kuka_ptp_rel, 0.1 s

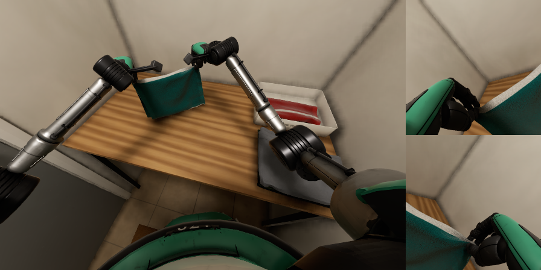R joints 52 13 -31 83 19 -55 15, 687 -70 237, 44 15 -88, 84 27 47, 0, tips 18 44 122, 21 61 127, 4 57 126, -12 50 122, -27 52 109. L joints 51 38 -45 108 3 -79 61, 612 176 237, 46 13 -88, -85 -24 -47, 0, tips 15 -46 122, 21 -58 126, 5 -55 125, -13 -50 121, -28 -52 109. Torso joints 281. Base. Head -7 49. Camera 102 -31 529, 59 -7 -80, -12 -99 -1

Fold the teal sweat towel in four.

R: PTP_REL {A1 -1.57, A2 0.77, A3 0.11, A4 1.91, A5 -0.38, A6 -0.06, A7 0.39}
L: PTP_REL {A1 -1.06, A2 0.33, A3 -0.25, A4 1.31, A5 -0.78, A6 -0.48, A7 0.75}
L: GRIP(0.1)
